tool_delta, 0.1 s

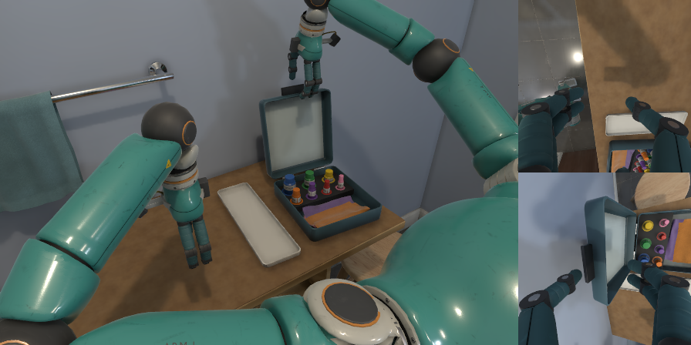R 93 283 876, -13 94 32, 37 34 -86, 65, tips 0 -41 146, 12 41 147, -12 41 147. L -141 423 438, -3 100 8, -39 -8 92, 60, tips 0 39 146, 12 -37 147, -12 -38 147. Camera 593, -3 54 84, 100 5 0

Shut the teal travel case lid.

R500496502500500500501t500500500i500500500m500500500 L500500500500500500501t500500500i500499500m500500500
